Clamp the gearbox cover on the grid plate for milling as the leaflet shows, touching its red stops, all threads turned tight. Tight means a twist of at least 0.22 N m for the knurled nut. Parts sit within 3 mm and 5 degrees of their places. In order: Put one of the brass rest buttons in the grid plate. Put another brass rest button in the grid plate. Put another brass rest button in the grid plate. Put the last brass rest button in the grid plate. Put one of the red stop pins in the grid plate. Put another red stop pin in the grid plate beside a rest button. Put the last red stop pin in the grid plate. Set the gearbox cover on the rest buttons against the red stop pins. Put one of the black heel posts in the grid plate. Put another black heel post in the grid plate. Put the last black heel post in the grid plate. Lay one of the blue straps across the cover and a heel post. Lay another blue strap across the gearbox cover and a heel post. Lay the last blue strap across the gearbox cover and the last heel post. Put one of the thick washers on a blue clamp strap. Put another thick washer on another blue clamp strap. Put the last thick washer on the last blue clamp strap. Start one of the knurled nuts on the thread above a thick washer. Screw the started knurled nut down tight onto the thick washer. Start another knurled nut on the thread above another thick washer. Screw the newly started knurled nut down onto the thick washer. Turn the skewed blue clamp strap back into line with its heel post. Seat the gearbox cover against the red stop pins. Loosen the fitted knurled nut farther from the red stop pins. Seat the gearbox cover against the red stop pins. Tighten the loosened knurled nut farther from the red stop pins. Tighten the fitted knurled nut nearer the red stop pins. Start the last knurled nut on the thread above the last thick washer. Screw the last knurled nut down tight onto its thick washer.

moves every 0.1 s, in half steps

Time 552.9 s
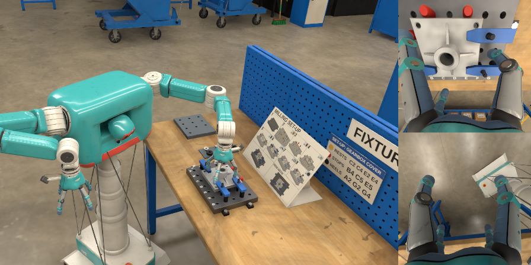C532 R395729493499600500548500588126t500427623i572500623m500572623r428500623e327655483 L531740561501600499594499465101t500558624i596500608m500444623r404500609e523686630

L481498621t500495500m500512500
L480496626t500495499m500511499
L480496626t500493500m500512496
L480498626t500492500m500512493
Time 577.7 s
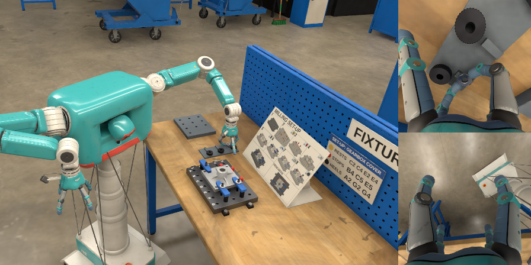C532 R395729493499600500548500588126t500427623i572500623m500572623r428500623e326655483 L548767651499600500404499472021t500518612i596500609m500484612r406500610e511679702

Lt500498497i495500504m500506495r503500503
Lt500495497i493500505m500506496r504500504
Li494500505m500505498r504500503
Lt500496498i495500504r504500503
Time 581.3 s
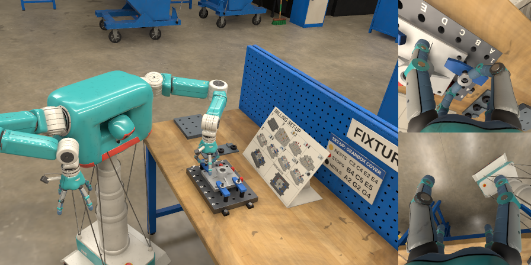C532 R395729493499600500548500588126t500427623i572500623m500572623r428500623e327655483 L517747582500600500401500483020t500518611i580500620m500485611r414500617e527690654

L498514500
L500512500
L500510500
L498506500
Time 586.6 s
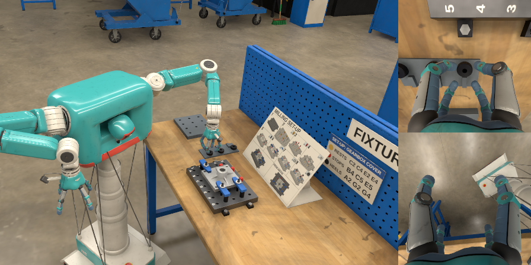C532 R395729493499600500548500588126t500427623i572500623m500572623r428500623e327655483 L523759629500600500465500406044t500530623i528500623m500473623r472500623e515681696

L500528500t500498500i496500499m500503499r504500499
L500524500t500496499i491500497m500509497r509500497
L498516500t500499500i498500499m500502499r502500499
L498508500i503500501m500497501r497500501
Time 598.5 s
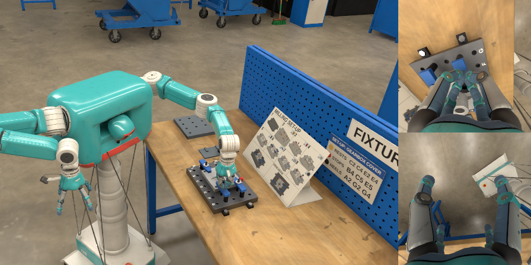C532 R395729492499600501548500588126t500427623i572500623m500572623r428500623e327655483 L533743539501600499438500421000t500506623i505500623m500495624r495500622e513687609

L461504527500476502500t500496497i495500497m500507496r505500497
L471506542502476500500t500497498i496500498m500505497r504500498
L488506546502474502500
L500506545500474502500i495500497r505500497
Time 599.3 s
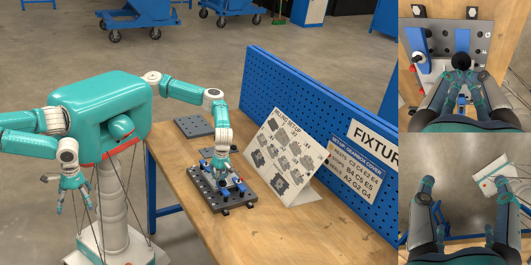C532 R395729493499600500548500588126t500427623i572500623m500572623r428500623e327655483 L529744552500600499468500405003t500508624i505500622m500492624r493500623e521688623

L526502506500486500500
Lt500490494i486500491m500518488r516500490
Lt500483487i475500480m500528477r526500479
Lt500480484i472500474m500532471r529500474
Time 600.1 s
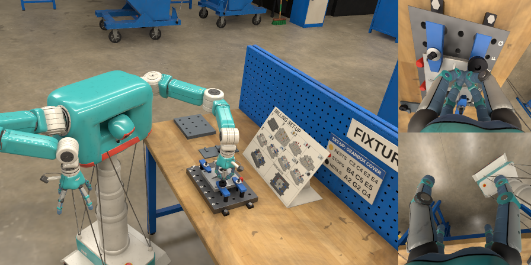C532 R395729493499600500548500588126t500427623i572500623m500572623r428500623e327655483 L536744553500600500491500400000t500506621i506500621m500493623r494500622e521688623

L525502468500434500500r497500502
L512502464500434500500i502500501r500500501
L499500453498434500500i499500500m500502500r498500502
L488500456500436500500t500501500i498500500m500500499r497500503
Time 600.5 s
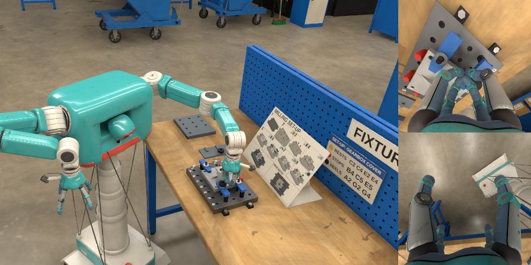C532 R395729493499600500548500588126t500427623i572500623m500572623r428500623e327655483 L540744546500600500539500408008t500511623i510500624m500490625r498500620e516688614

L479502464500436500500t500502500i497500500r496500503
L467502471500434500500i496500500r499500502
L449500473498434500500t500496497i494500495m500506496r505500496
L448502487500434500500t500487492i480500486m500513492r521500485e502512508
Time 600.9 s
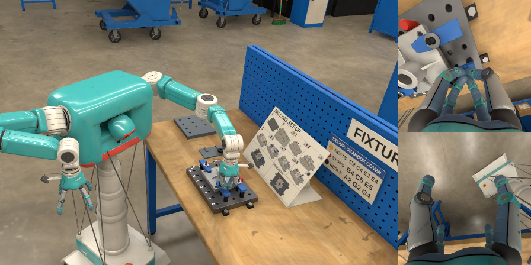C532 R395729493499600500548500588126t500427623i572500623m500572623r428500623e327655483 L535744540500600500578500437001t500512623i509500625m500498619r491500625e512688608

L460502505500434500500t500479486i470500474m500521483r532500473
L460502522501434504500t500481487i471500474m500523480r533500471
L465504537502434502500t500489493i479500484m500515489r525500481
L476502536502450502500t500496498i488500492m500507496r516500490
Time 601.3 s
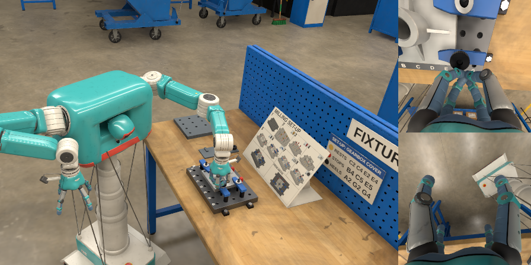C532 R395729493499600500548500588126t500427623i572500623m500572623r428500623e327654483 L527744542500600500598500480000t500506620i507500622m500498618r492500624e515689613

L482496527500476502500t500503501i498500499m500497502r505500497
L485492516t500504501m500497502
L490492509500500500500i497500498
hold
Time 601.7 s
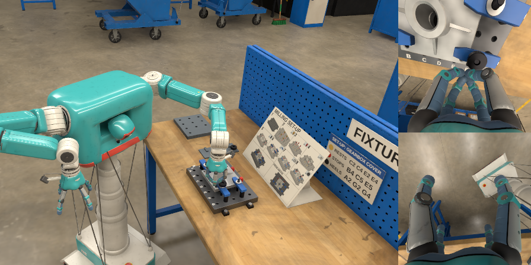C532 R395729493499600500548500588126t500427623i572500623m500572623r428500623e327654483 L525744546500600500600500491000t500510621i509500623m500497619r491500624e518689618

Lt500491495i484500489m500509494r519500488
Lt500483489i474500479m500519484r529500477
L498494502500494500500t500483489i473500478m500520483r530500475
L497488507500478500500t500496496i488500489m500506493r515500487
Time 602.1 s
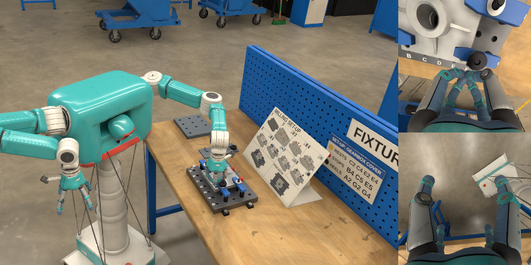C532 R395729493499600500548500588126t500427623i572500623m500572623r428500623e327654483 L525743546500600500600500492000t500506619i508500621m500498618r492500623e518689618

L502482510500460500500t500514502i511500500m500483503r491500498
L510482510500448500500t500525504i525500503m500470506r477500501
L518486508500442500500t500523504i525500503m500470506r477500502
L526490504500440500500i518500503m500479504
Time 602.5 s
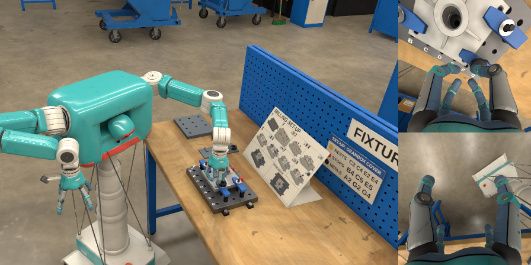C532 R395729493499600500548500588126t500427623i572500623m500572623r428500623e327654483 L527741547500600500596500528036t500526623i524500623m500477622r477500623e519688619

L529494500500440500500m500491501r492500501
L526498496500440500500t500501500i502500500m500498500
L519500494500440500500t500499500i499500500
L511502495500442500500m500501500
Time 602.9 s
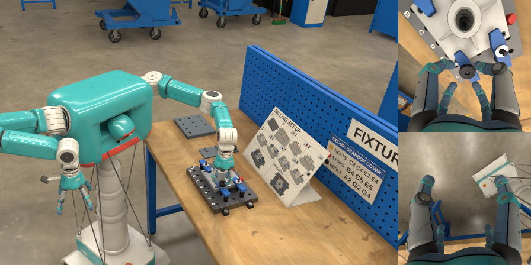C532 R395729493499600500548500588126t500427623i572500623m500572623r428500623e327654483 L532740547500600500574500567049t500531623i532500624m500469623r469500624e518688617

L505502497500442500500r501500499
L502504500500444500500
L500508500500450500500m500501500
L498512502500458500500i499500500
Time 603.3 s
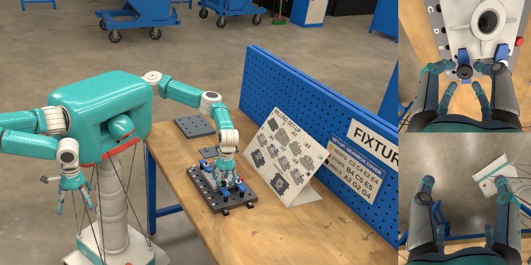C532 R395729493499600500548500588126t500427623i572500623m500572623r428500623e327654483 L533742546500600500541500591047t500530623i531500624m500470623r471500623e517688616

L498514502500468500500t500499500m500501500
L498514502500482500500
L498514500500492500500
hold
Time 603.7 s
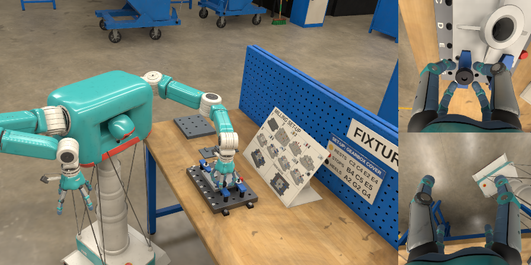C532 R395729493499600500548500588126t500427623i572500623m500572623r428500623e327654483 L533746546500600500526500597045t500529623i530500624m500470623r471500623e517690617

hold
hold
Lt500496500i494500499m500504500r504500500
hold
Lt500496500m500504500r504500500
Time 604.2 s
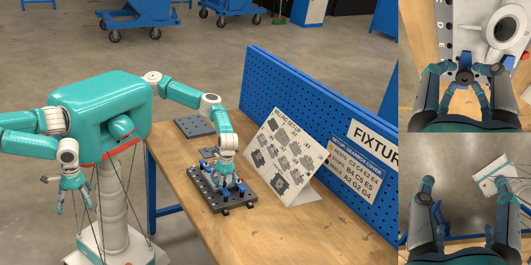C532 R395729493499600500548500588126t500427623i572500623m500572623r428500623e327654483 L533746546500600500526500597040t500526623i526500623m500473623r473500623e517691616

Lt500496500i495500500m500505500r504500500
Lt500496500i496500500r504500500
Lt500496500i496500500m500504500r504500500
Lt500496500i495500500m500505500r504500500
Lt500499500i498500500m500502500r501500500
Lt500490496i486500494m500515494r515500494
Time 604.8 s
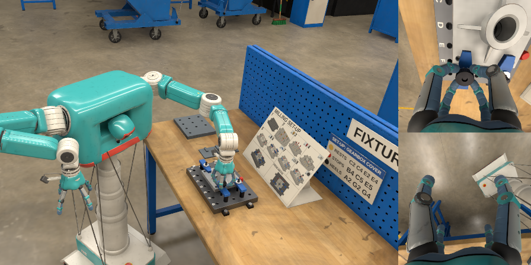C532 R395729493499600500548500588126t500427623i572500623m500572623r428500623e327654483 L533746546500600500526500597031t500522623i522500624m500477624r477500623e517691616

Lt500482490i474500485m500526485r526500485
L500498500500512500500t500477487i468500479m500532479r532500480
L500496500500552498500i470500480
L498496500500590498500t500479488m500530481r529500482
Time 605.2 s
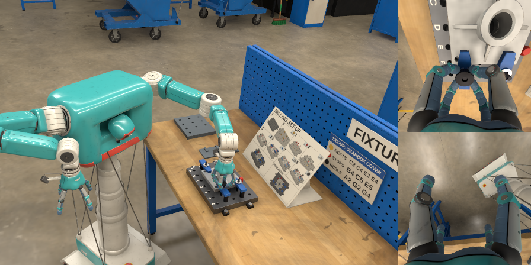C532 R395729493499600500548500588126t500427623i572500623m500572623r428500623e327654483 L533746546500600500542500591027t500520622i520500622m500479622r479500622e517691616

L498496500500606500500
L498496500500610500500
L498496500500610500500
L498494500498610500500
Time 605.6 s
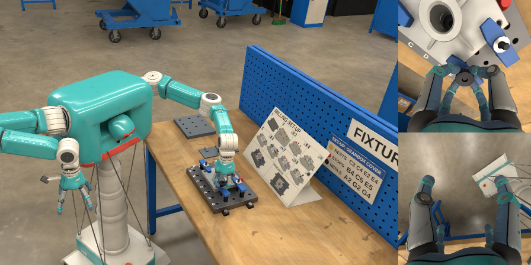C532 R395729493499600500548500588126t500427623i572500623m500572623r428500623e327654483 L533746546500600500594500534027t500520622i520500622m500479622r479500622e517690616

L498494500498610500500
L498496500500608498500
L498494500500608498500
L498494500500608500500
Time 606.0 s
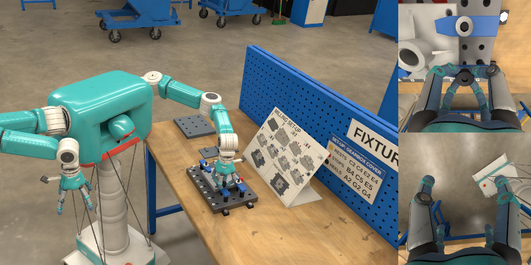C532 R395729493499600500548500588126t500427623i572500623m500572623r428500623e327654483 L534746546500600500590500455027t500520622i520500622m500479622r479500622e517689616

L498494500500610500500
L496494501500610500500
L497494503498608500500
L497494503498610500500
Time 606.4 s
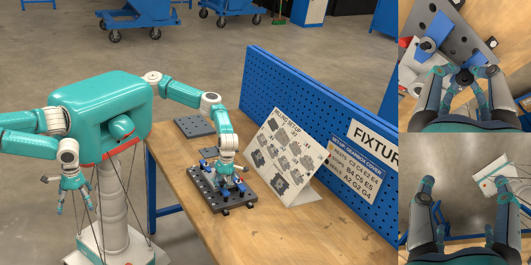C532 R395729493499600500548500588126t500427623i572500623m500572623r428500623e327654483 L534746546500600500530500405027t500520622i520500622m500479622r479500622e517689616

L497494503500610500500
L497494503500596500500
L497494503500556500500
L497494503500520500500
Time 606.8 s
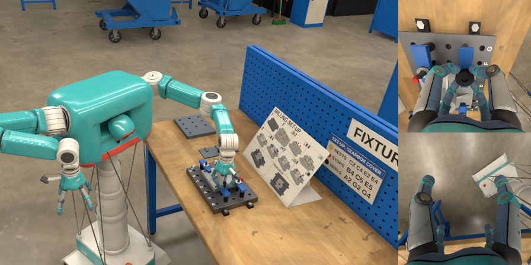C532 R395729493499600500548500588126t500427623i572500623m500572623r428500623e327654483 L534746546500600500467500405027t500520622i520500622m500479622r479500622e517689616

hold
hold
L497494503500544500500
L497494503500588500500
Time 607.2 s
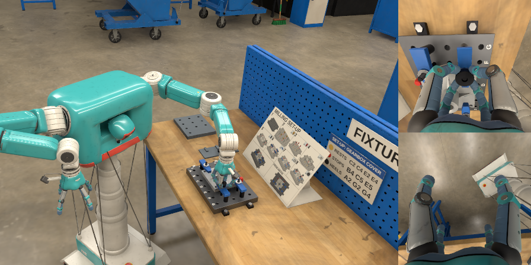C532 R395729493499600500548500588126t500427623i572500623m500572623r428500623e327654483 L533746546500600500455500411027t500520622i519500622m500480622r479500622e517689616

L497494503500606498500
L498494502500602498500
L498494502500566500500
hold
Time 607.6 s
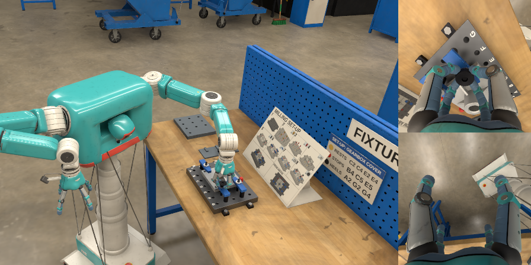C532 R395729493499600500548500588126t500427623i572500623m500572623r428500623e327654483 L533746546500600500412500453027t500520622i519500622m500480622r479500622e517688616

L498496502500508500500
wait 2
L498494502t500484491i477500487m500523487r523500488
L498492502t500494498i491500497m500508497r508500497
Lt500501500i501500500m500499500r499500500
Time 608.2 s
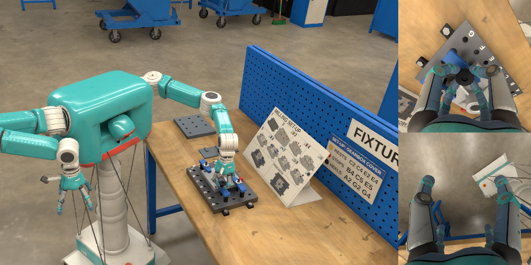C532 R395729493499600500548500588126t500427623i572500623m500572623r428500623e327654483 L533746546500600500410500457028t500521623i520500623m500479622r479500622e517688616

Lt500502500i502500500m500498500r498500500
Lt500503500i503500500m500497500r497500500
Lt500503500i503500500m500496500r496500500
L498494502t500511500i512500500m500489500r489500500
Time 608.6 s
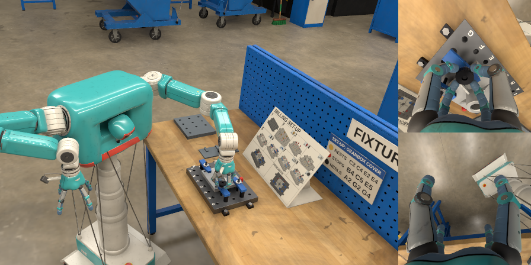C532 R395729493499600500548500588126t500427623i572500623m500572623r428500623e327654483 L533745546500600500409500458036t500524623i524500623m500475623r475500623e517688616

L498490502i511500500
L498474502
L498460511i504500500
L500454537500494500500
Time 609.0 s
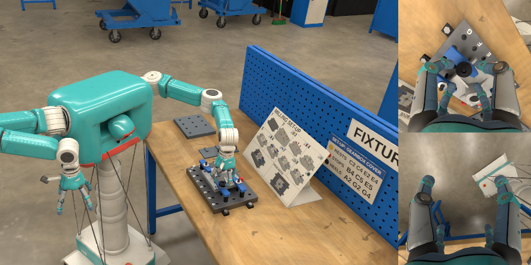C532 R395729493499600500548500588126t500427623i572500623m500572623r428500623e327654483 L533740548500600500409500458054t500534623i534500623m500466623r466500623e518686618

L504460569500488500500
L507474601500480500500
L506486624500472502500
L506492632500468502500
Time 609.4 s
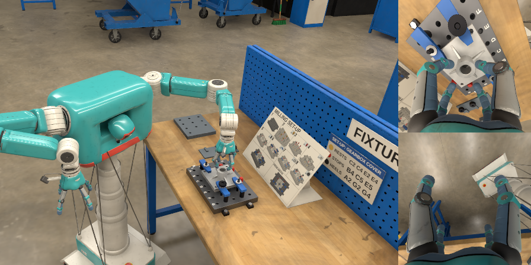C532 R395729493499600500548500588126t500427623i572500623m500572623r428500623e327654483 L534735567500600499416500446054t500534623i534500623m500466623r466500623e526682639

L506498632500468500500
L508502632500468500500
L507504630500468502500
L507510630500468502500
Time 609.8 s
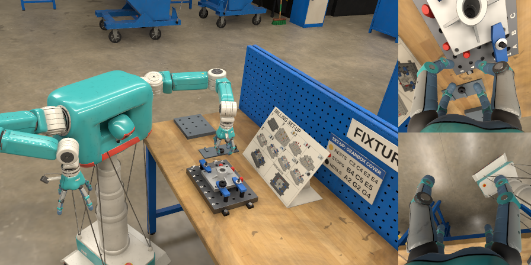C532 R395729493499600500548500588126t500427623i572500623m500572623r428500623e327654483 L536736598500600499434500425054t500534623i534500623m500466623r466500623e526680667

L507518630500466502500
L507530628502466502500
L505540622502468500500
L504554608500470500500
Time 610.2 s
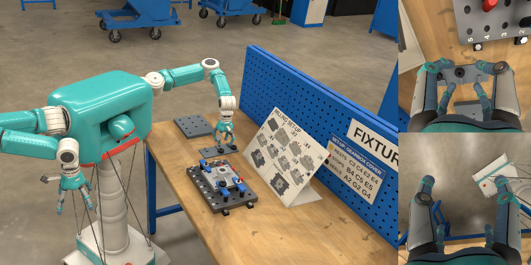C532 R395729493499600500548500588126t500427623i572500623m500572623r428500623e327654483 L537744625500600500454500411054t500534623i534500623m500466623r466500623e518677691

L504562589500474500500
L503558557500482500500
L500546527500490500500
L500524508
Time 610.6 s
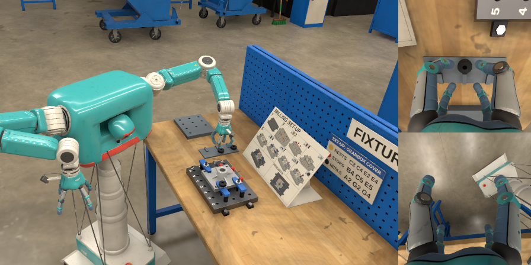C532 R395729493499600500548500588126t500427623i572500623m500572623r428500623e327654483 L538756636500600500465500406054t500534623i534500623m500466623r466500623e513677699

hold
hold
L500508498t500497500i496500500m500503500r503500500
L500518498t500496500i495500500m500504500r504500500
L500528498t500496500
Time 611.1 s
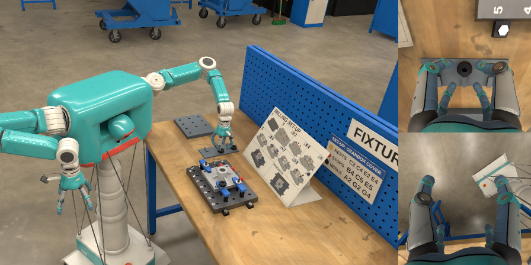C532 R395729493499600500548500588126t500427623i572500623m500572623r428500623e327654483 L538757635500600499465500406052t500533623i533500623m500467623r467500623e514678698

L500530500t500496500i496500500m500504500r504500500
L498526500t500499500m500502500r502500500
L498518500t500493498i489500496m500511497r510500497
L498508500t500499500i498500500m500502500r501500500
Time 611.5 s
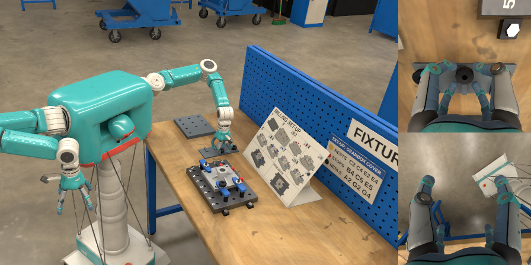C532 R395729493499600500548500588126t500427623i572500623m500572623r428500623e327654483 L538764635500600500465500406043t500528623i527500623m500472622r472500622e515681697

Lt500493498i491500497m500509497r509500497
Lt500502501i505500502m500497502r497500502
Lt500502501
Lt500503502i503500502m500496502r496500502
Lt500497501i497500501m500503501r503500501
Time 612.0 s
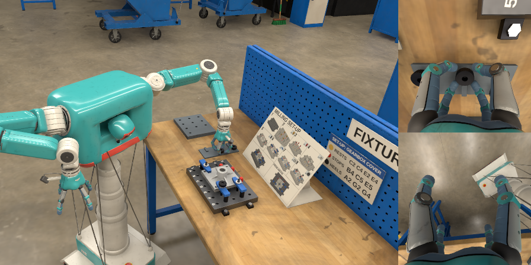C532 R395729493499600500548500588126t500427623i572500623m500572623r428500623e327654483 L538764635500600500465500406040t500527623i527500623m500474623r473500623e515681697

hold
Lt500494500i495500500m500505500
Lt500494500i494500500m500506500r505500500
Lt500494500i494500500m500506500r505500500
Lt500500499i499500500m500501500r505500500
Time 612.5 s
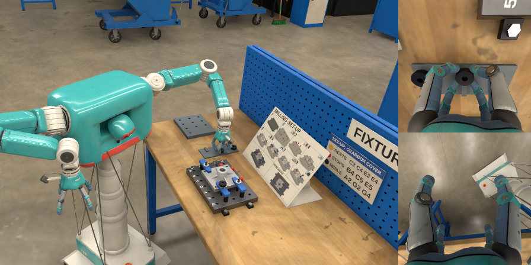C532 R395729493499600500548500588126t500427623i572500623m500572623r428500623e327654483 L538764635500600499465500406030t500521624i521500624m500478624r478500624e515681697

Lt500495497i493500497m500507497r506500497
Lt500489495i486500493m500515493r514500494
Lt500484493i479500489m500521489r520500489
hold
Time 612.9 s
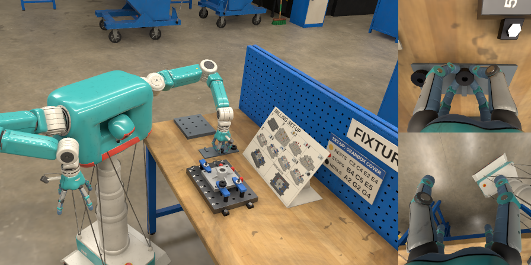C532 R395729493499600500548500588126t500427623i572500623m500572623r428500623e327654483 L538764635500600500465500406028t500520623i520500623m500479623r479500623e515681697

hold
L500478500
L501456496
L504434481500496500500
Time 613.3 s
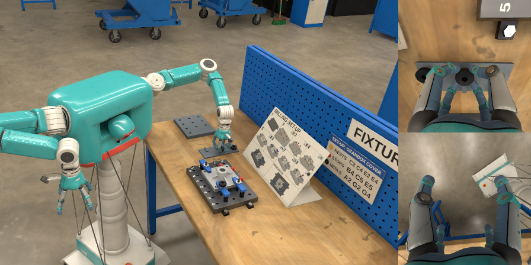C532 R395729493499600500548500588126t500427623i572500623m500572623r428500623e327654483 L538760635500600499465500406027t500520623i520500623m500480623r479500623e514680698

L505420460500490500500
L511420430500484502500
L514426409500480502500
L517438394500478500500
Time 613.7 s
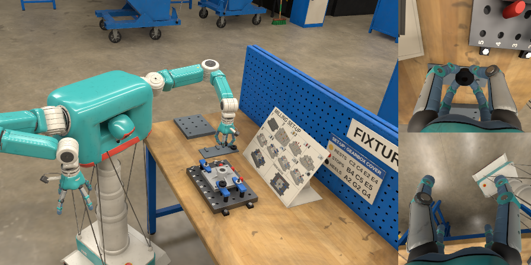C532 R395729493499600500548500588126t500427623i572500623m500572623r428500623e327654483 L540744621499600500475499403027t500520623i520500623m500480623r479500623e519679689

L517450387500478500500e540510396
L518460383500478500500e534510390
L518468381500478500500e524508382
L517476379500478500500
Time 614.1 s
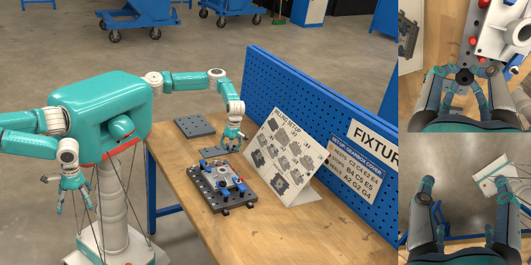C532 R395729493499600500548500588126t500427623i572500623m500572623r428500623e327655483 L544736599499600500489500401027t500520623i520500623m500480623r479500623e526681666

L517480379500478498500
L517486379500478498500
L518492383500478498500
L516502392500480498500
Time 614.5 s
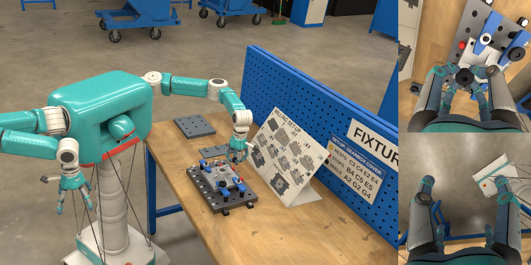C532 R395729493499600500548500588126t500427623i572500623m500572623r428500623e327655483 L549733569499600500508500400027t500520623i520500623m500480623r479500623e525682638

L513514407500484498500
L509524440500490498500
L505526470
L505518493
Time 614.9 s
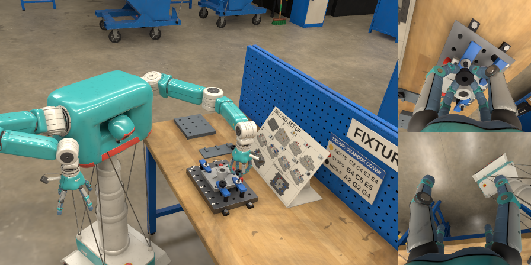C532 R395729493499600500548500588126t500427623i572500623m500572623r428500623e327655483 L551738555500600500516500401027t500520623i520500623m500480623r479500623e519685620

hold
hold
L498496500
L498498500500498500500
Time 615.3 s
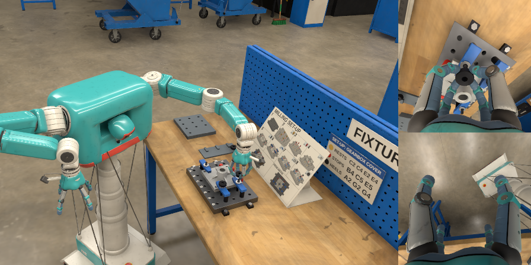C532 R395729493499600500548500588126t500427623i572500623m500572623r428500623e327655483 L551739555500600500516500401027t500520623i520500623m500480623r479500623e519685620

L500504498
L500510498
L500514498
L500514500
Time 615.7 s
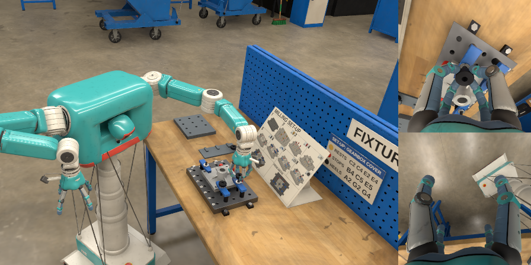C532 R395729493499600500548500588126t500427623i572500623m500572623r428500623e327655483 L551742554500600500517500401027t500520623i520500623m500480623r479500623e519687619

L498512500
L498508500
L498506500
L498504502500508500500
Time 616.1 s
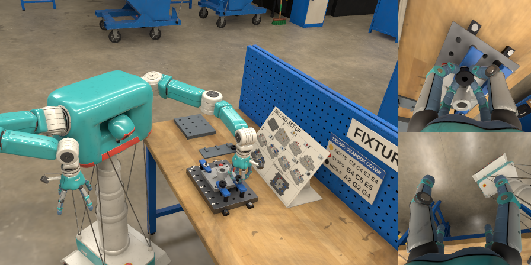C532 R395729493499600500548500588126t500427623i572500623m500572623r428500623e327655483 L552744554500600500517500401027t500520623i520500623m500480623r479500623e519688618

L498502502500540500500
L498500500500574500500
L498500500500592500500
L498500500500596500500
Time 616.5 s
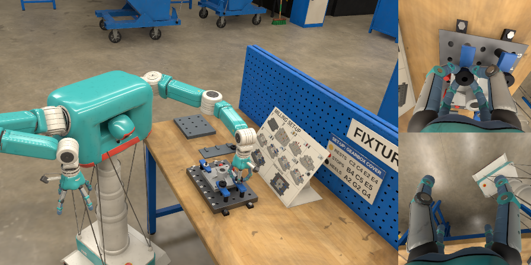C532 R395729493499600500548500588126t500427623i572500623m500572623r428500623e327655483 L552745554500600500472500404027t500520623i520500623m500480623r479500623e519688618

L498500500500596500500
L498500500500596500500
L498500500500596500500
L498500502500596500500
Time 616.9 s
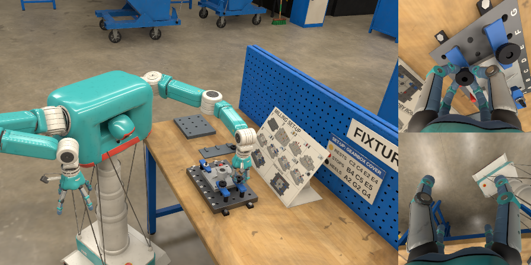C532 R395729493499600500548500588126t500427623i572500623m500572623r428500623e327655483 L552745554500600500416500446027t500520623i520500623m500480623r479500623e518688618

L498500502500596500500
L498500500500596500500
L498498500500596500500
L498498502500596500500
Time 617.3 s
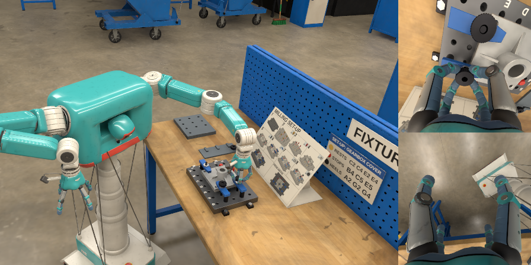C532 R395729493499600500548500588126t500427623i572500623m500572623r428500623e327655483 L551745554500600500401500514027t500520623i520500623m500480623r479500623e519688618

L498500502500596500500
L498500500500590500500
L498498500500556500500
L498498500500520500500
